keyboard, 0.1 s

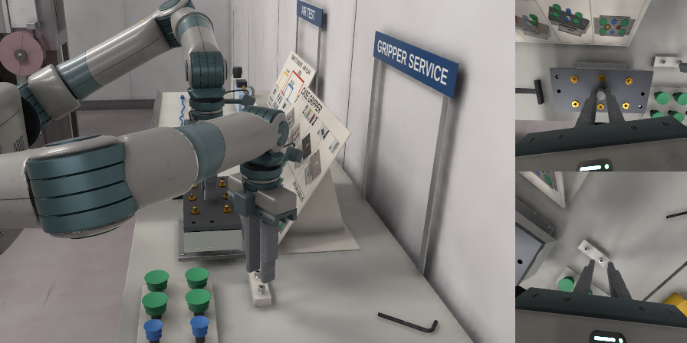R 11 516 801, 1 100 0, 62 0 -79, 31. L -98 468 1025, 0 100 0, 31 0 -95, 21. Base. Camera 584, 0 38 92, 100 -1 0

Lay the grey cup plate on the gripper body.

L> f2 x21
